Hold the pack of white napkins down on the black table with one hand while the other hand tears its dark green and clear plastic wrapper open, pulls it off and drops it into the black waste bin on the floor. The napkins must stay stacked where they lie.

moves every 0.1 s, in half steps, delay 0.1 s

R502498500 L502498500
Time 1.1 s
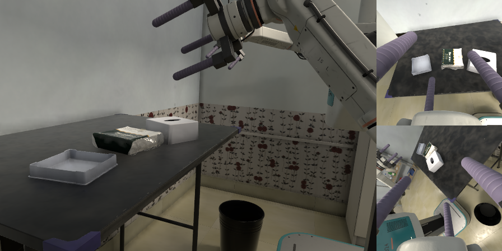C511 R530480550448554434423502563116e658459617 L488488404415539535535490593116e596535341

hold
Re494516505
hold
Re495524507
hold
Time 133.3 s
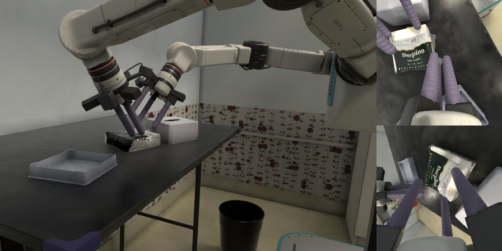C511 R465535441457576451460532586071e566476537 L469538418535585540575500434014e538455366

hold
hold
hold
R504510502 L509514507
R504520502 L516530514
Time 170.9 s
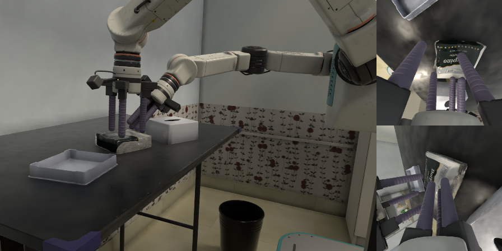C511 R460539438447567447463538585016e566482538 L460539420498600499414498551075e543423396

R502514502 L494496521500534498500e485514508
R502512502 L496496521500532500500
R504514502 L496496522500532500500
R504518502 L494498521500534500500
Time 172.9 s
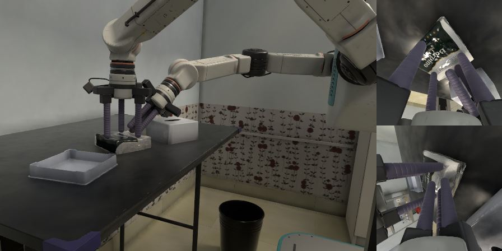C511 R460541439446565447462538585015e566484538 L455543432499600501470499595075e534432398

hold
L502532500
L502536500500498500490
L502536498500498500490
L497536494498498500490
R502516500 L497536490498498500490
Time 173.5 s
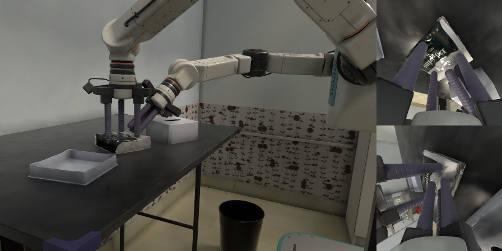C511 R460541439446565447462538585015e566484538 L455543432500600501470499595068e534433398

L495536488498500500490
L495536486498500500490
L495536486498498502490
R502516502 L494536484498498502490
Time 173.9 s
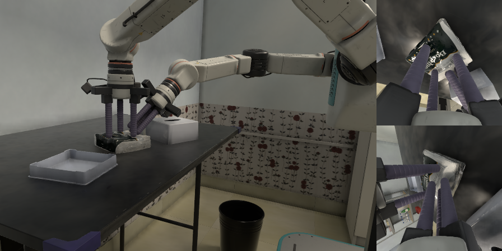C511 R460541439446565447462538584015e566485538 L454543432500600501470499595054e534434398

L492536483498500500490
L492536485498500500490
L492536485496498502490
L497536486
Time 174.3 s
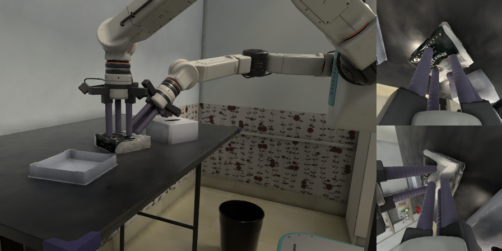C511 R460541439446565446462538584015e566484538 L453543431500600502470499595040e533435397

hold
hold
hold
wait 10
L496536484498500500490
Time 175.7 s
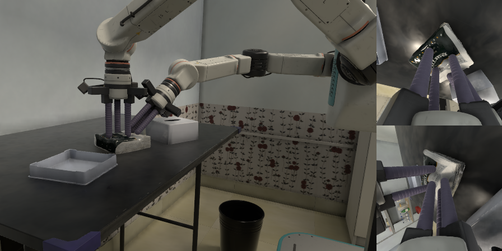C511 R460541439446565446462538584015e566484538 L453543430500600501469499595040e533435397

L494536483498500500490
L492536483496500502490
R502516500 L494536483496500502490
L492536483496500502490
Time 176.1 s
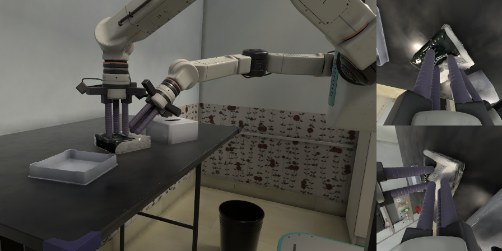C511 R460541439446565446462538584015e566484538 L452543429500600502470498595025e533435397

L492536483496500502490
L492536481496500502490
L492536481496500500491
L492536481496500500492
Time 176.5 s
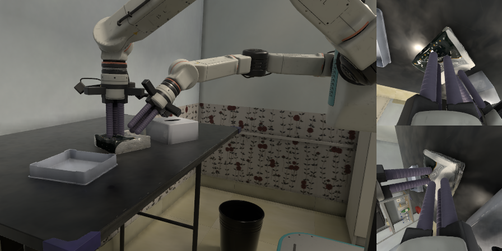C511 R460541439446565447462538584015e566484538 L451543428500600502470498595010e532436397

L494536483496500500495
L494536483496498502495
L494536483496498502495
hold
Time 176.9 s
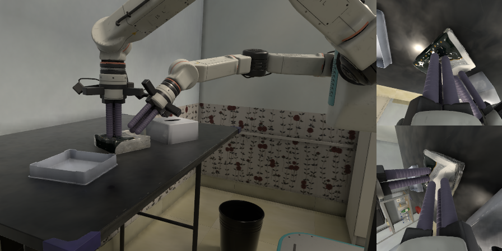C511 R460541439446565447462538584015e566484537 L451543428500600502470498595010e532436396

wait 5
L496528484
L499522486
L501516488
L501510490
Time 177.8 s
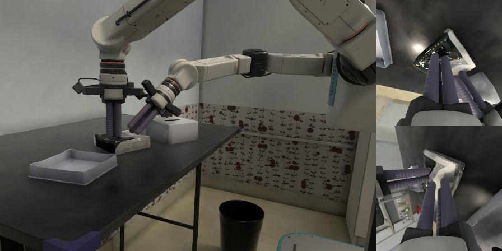C511 R460541439446565447462538584015e566484538 L450543428500600502470498595009e533436396

R502516502 L501504494
L504498496
L504494496
L502492498
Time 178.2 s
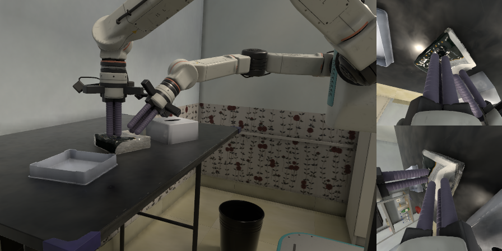C511 R460541439447566447462538584015e566484538 L451542427500600501470499595009e534434396

R502516500 L502488500
L500486500
L502488500500500500490e499496510
L502490500
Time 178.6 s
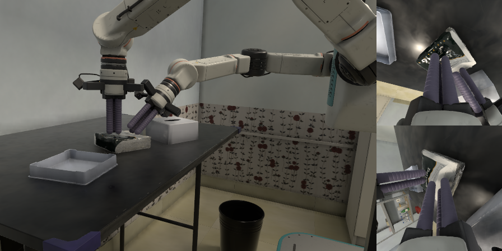C511 R460541439447566447462538585015e566484538 L451540427499600500470499595009e535433396

hold
L500498500
hold
R502498500500500500500
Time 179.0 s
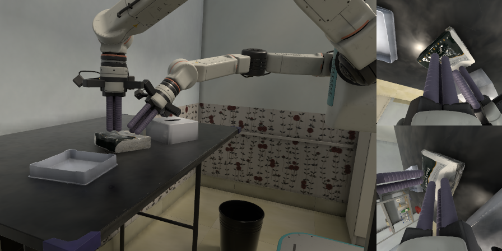C511 R460541439447566447462538584015e566484538 L451539427500600500470500595009e535432397

hold
hold
R504502500
hold
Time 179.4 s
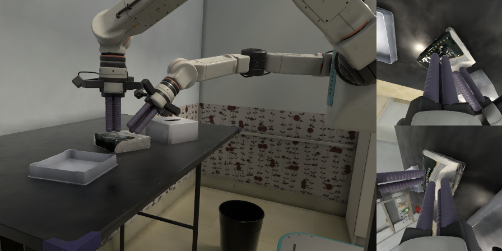C511 R460541439447566447462538584016e566483539 L450539427500600500469499595009e535432397

hold
hold
hold
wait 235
R502498502 L504496500500488498540
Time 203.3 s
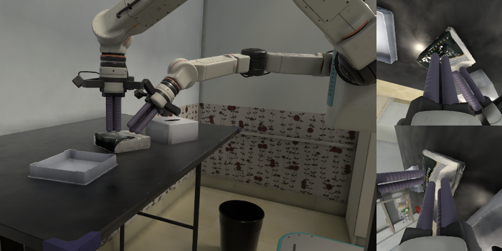C511 R460541439447566447462538584016e566483539 L451539427500600500469499595008e535432397

R500496504 L504496498502478496540
R499494506 L504496496502474496540
R495496507 L504496496502474498540
R489496513 L504494498500474496540
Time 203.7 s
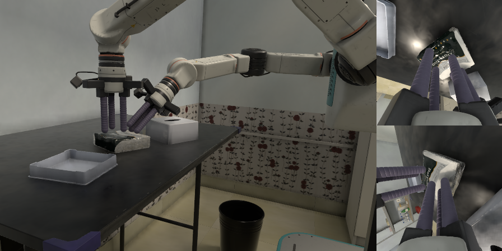C511 R459540440447566447462538584016e566483538 L451539426502600501455500589048e535432397

R487498515 L504494500500472496540
R489498515 L504496500502474496540
R493498511 L504496498502474496528
R497502506 L504498498502474496500
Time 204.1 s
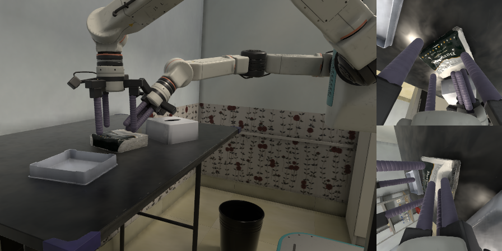C511 R456540442447566447462538584016e566485538 L451539426505600503437501578090e534433398

R500506502 L504498500502474496500
R500504502 L504498498502474496500
L502496498500474496500e495504515
L502498500500474496500
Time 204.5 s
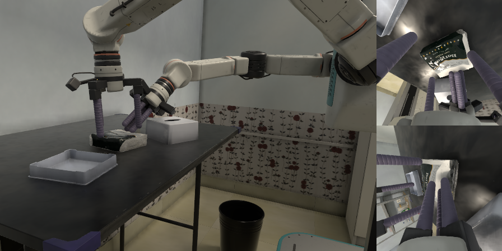C511 R455541443447566446462538584016e566486538 L451539425507600505423502564115e534433399

L504498502502474496500
L504498498502474498500
L502496500502472498500
L502496502502474496500
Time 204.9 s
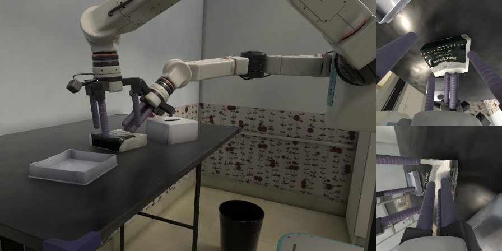C511 R455541443447566446462538584016e566486538 L451538425509599508412504547115e534433399

L502498502502474496500
L502498502502474496500
L504500500500476496500
L504522500500482498500e487524489
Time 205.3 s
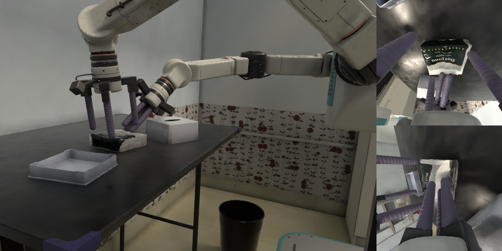C511 R455541443447566446462538584016e566486538 L451538425510599511404507528115e533434400

L502542502500490498500
L502532500
L504510502
L506508499500500498500
